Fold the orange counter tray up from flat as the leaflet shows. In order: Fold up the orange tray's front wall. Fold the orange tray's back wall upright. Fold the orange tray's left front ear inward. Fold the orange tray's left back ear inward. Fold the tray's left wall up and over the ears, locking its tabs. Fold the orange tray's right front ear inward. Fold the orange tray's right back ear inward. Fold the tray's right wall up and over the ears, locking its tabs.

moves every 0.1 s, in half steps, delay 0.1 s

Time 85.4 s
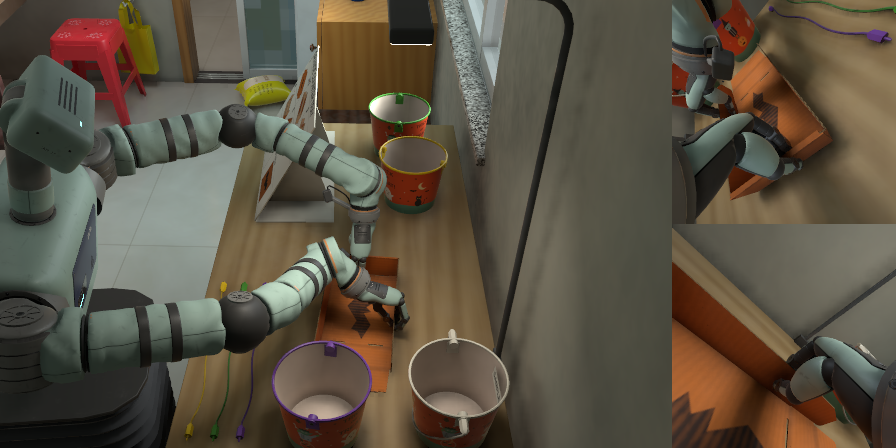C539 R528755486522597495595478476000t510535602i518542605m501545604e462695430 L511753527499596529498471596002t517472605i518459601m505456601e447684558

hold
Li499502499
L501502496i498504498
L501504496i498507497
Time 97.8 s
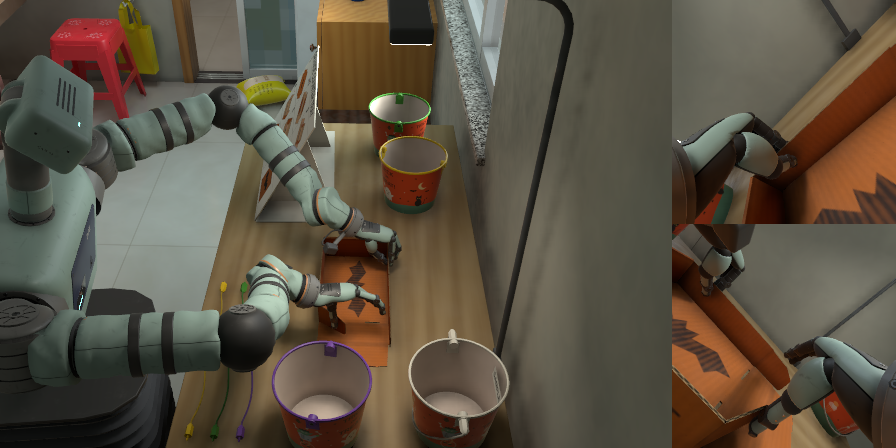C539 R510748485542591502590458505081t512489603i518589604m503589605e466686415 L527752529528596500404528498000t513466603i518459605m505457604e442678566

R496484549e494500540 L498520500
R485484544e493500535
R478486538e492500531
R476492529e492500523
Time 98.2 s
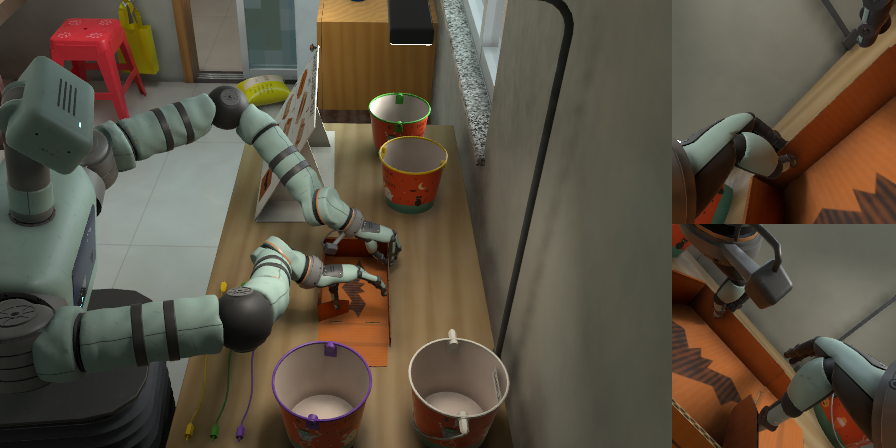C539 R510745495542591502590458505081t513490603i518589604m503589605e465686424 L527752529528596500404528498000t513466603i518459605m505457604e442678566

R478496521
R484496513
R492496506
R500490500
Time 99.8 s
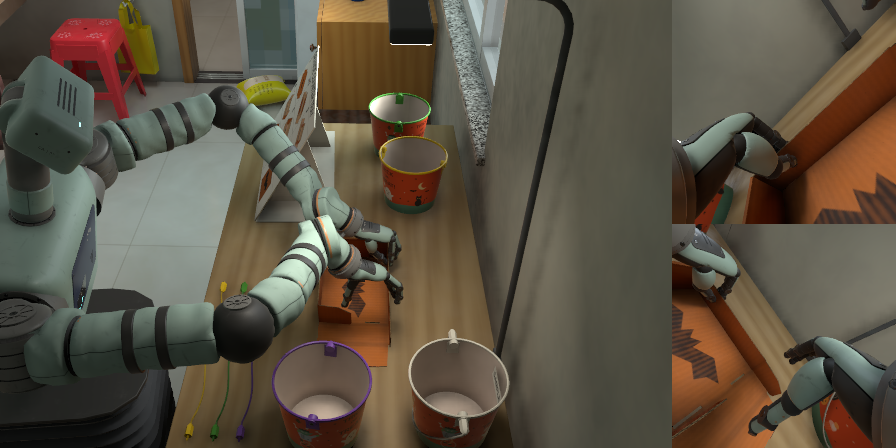C539 R516737483498600499598502519081t513489603i518589604m503589605e466678411 L527752529528596501404528498000t513466603i518459605m505457604e442678566

R517502473497494522500
R510502486499496514500
hold
hold
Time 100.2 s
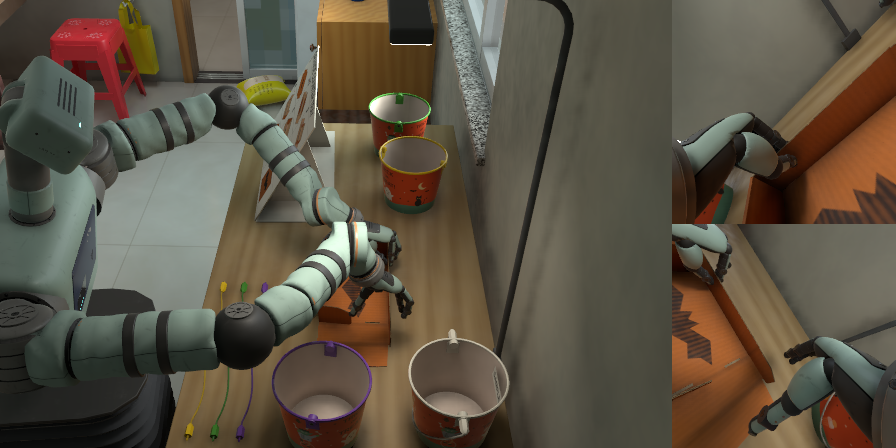C539 R519738477481598496595519523081t513489603i518589604m503589605e466680410 L527752529528596501404528498000t513466603i518459605m505457604e442678566

hold
hold
hold
R504502499
hold
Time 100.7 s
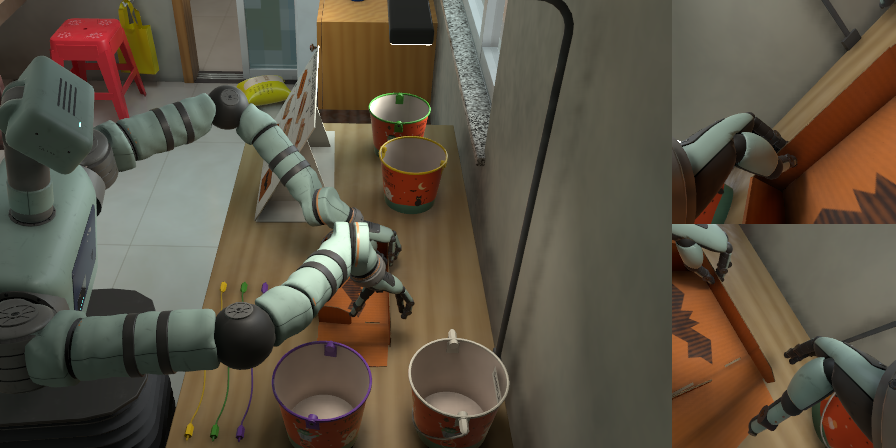C539 R519738477481598496595519523081t513489603i518589604m503589605e466680410 L527752529528596501404528498000t513466603i518459605m505457604e442678566

R502500500
hold
hold
R498526500498502500500
R494550500498504500500
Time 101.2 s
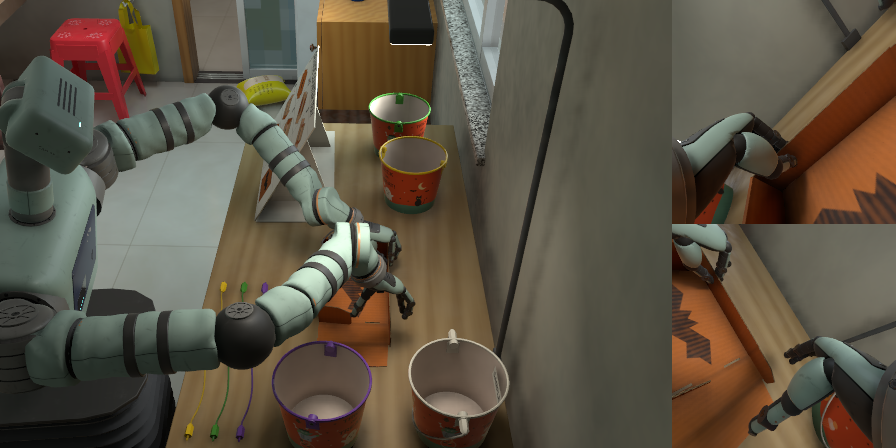C539 R520739477481598496595519523081t513489603i518589604m503589605e466681411 L527752529528596501404528498000t513466603i518459605m505457604e442678566

R478540499
R460520496
R453506505
R454500517e500486502
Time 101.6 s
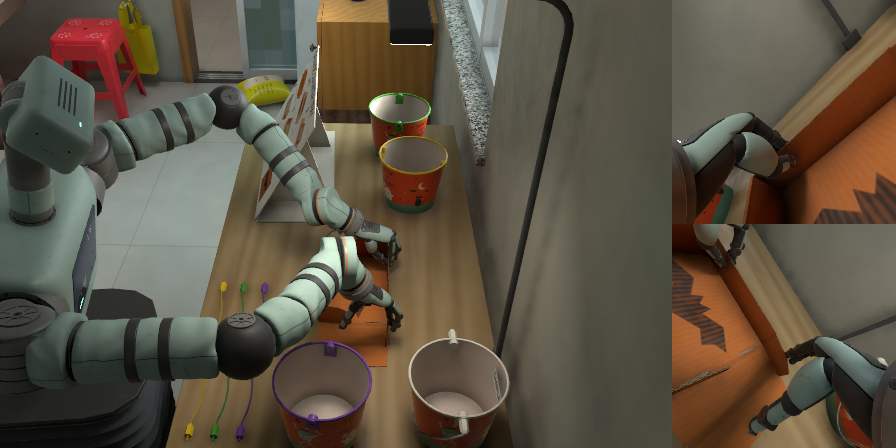C539 R513747477482598496596519521081t513489603i518590604m503589605e467684409 L527752529528596501404528498000t513466603i518459605m505457604e442678566

R459498531
R469498542
R486500548
R500500549
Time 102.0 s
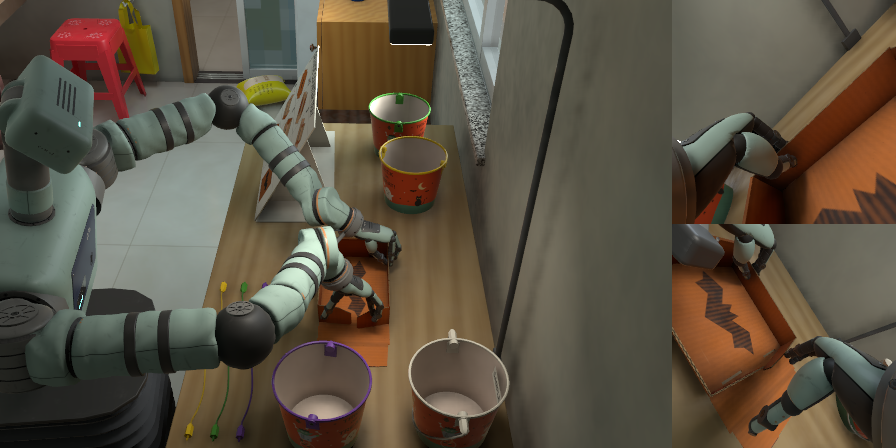C539 R505746484482598495596519521081t513489603i517590604m503589605e466681412 L527752529528596501404528498000t513466603i518459605m505457604e442678566

R512500544
R522500536i501499500
R521500524
R516500512
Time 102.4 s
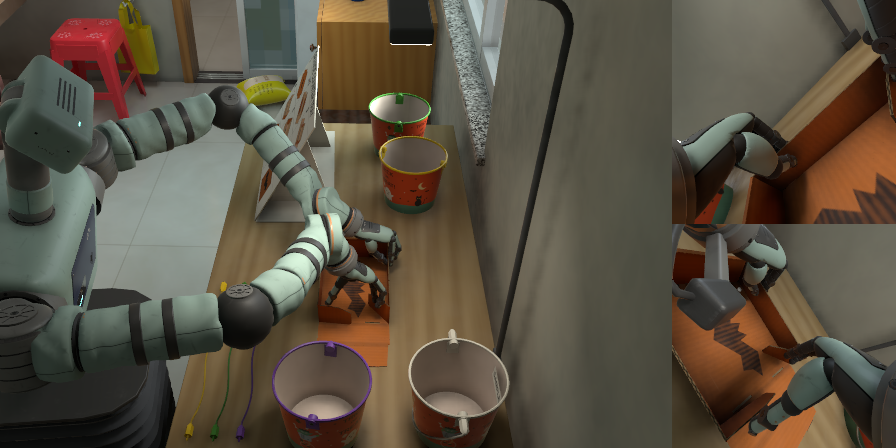C539 R508747494481598495596520521081t513489603i518588605m503589606e465684422 L527752529528596501404528498000t513466603i518459605m505457604e442678566

R507498504i500501500
R500492500
R497478495
R496464493500502500500
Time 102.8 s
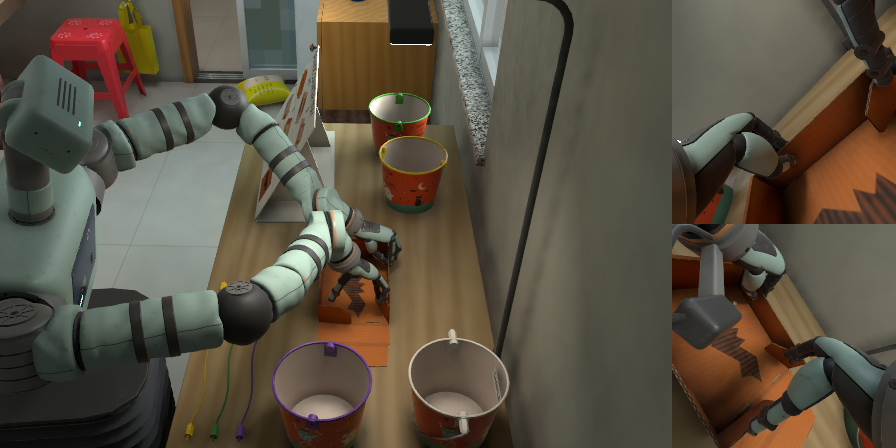C539 R509745494481598495596519521081t513489603i518589604m503589606e464684425 L527752529528596500404528498000t513466603i518459605m505457604e442678566

R494462490500510498500
R495470486500520498500
R498484485499530498500
R498494483499534498500
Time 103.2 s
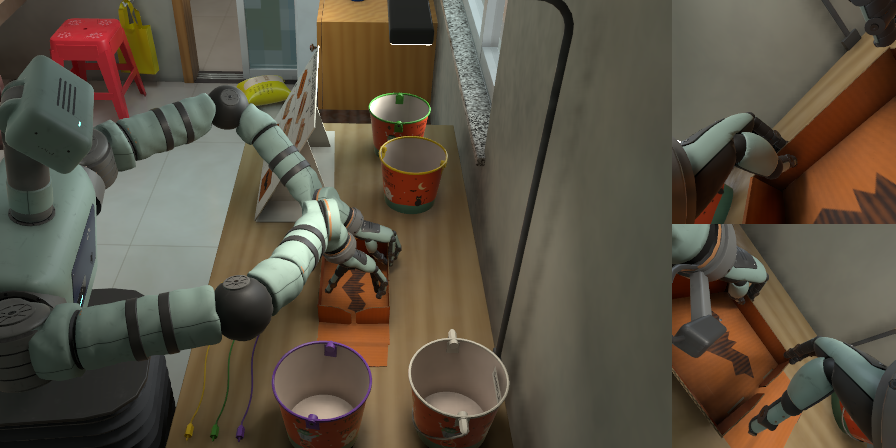C539 R508738492483598498598518511081t513489603i518589604m503589605e465679422 L527752529528596501404528498000t513466603i518459605m505457604e442678566

R498500485499536498500
R498500483499538498500
R498500483497536497500
R498500483497536497500
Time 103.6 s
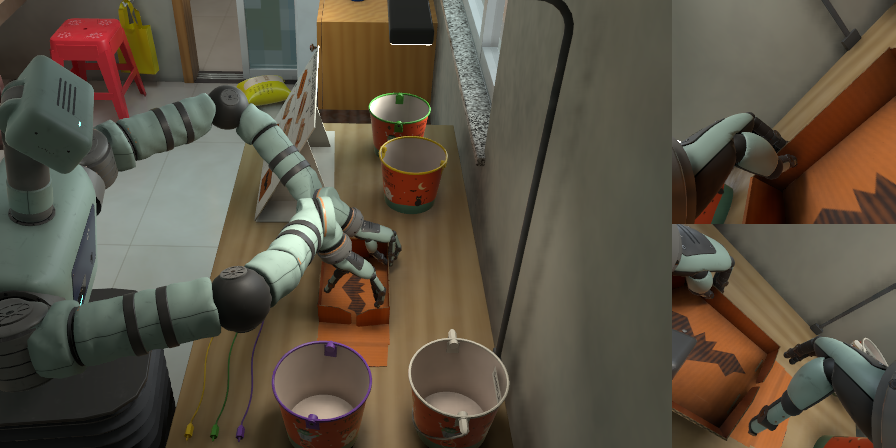C539 R507738489485599502597515483081t513489603i518589604m503589605e464676423 L527752529528596501404528498000t513466603i518459605m505457604e442678566

R498500483499536496500
R498500483499536496500
R498500485499536498500
R498500485499538498500
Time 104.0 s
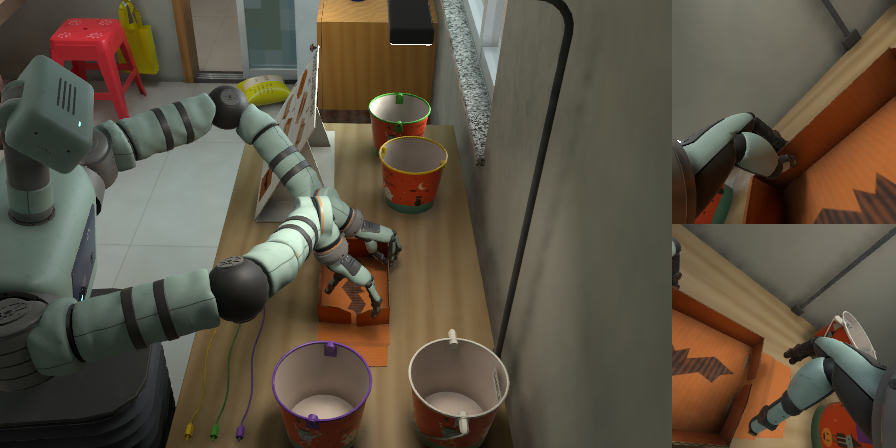C539 R507738485489599504589512456081t513489603i518589604m503589605e464673426 L527752529528596501404528498000t513466603i518459605m505457604e442678566

R498500483499538498500e493488521
R498502483497536497500
R498508477497536497500
R498516467499532496500
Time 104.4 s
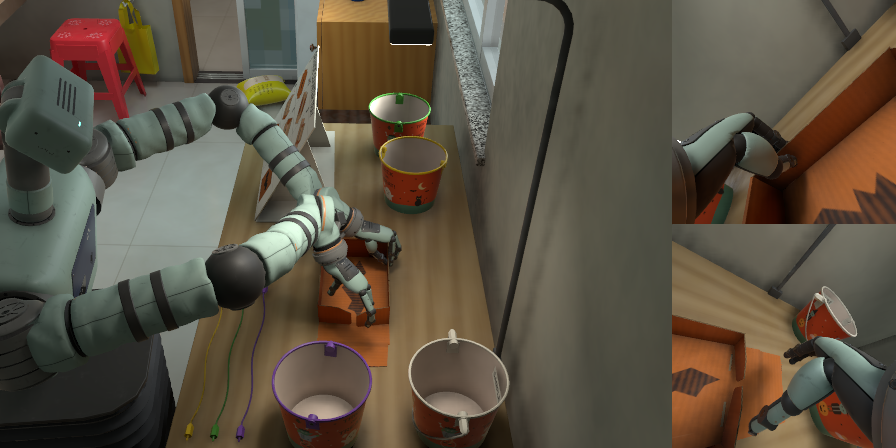C539 R506739481492600506573509432081t513489603i518589604m503589605e462671430 L527752529528596500404528498000t513466603i518459605m505457604e442678566

R498532452500520498500
R498544442500508500500
R499544446
R500534461
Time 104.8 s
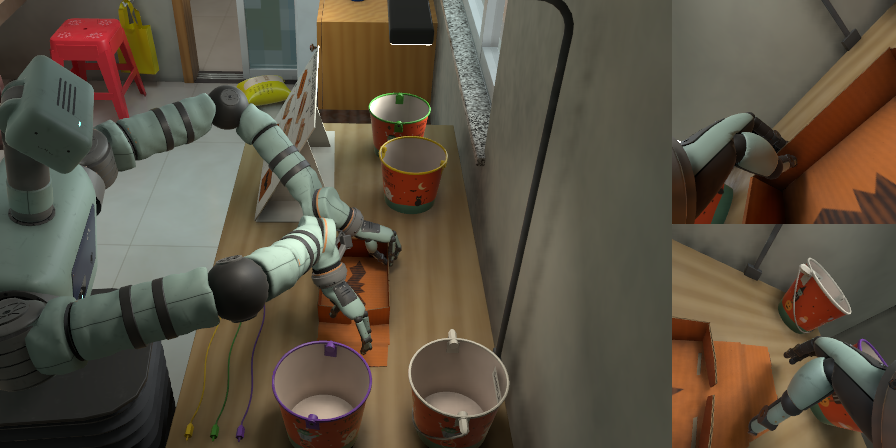C539 R506747471495600507564508423081t513489603i518589604m503589605e464672425 L527752529528596501404528498000t513466603i518459605m505457604e442678566

R499516479
R500504494
hold
hold
Rt500498499i500499500m500494499
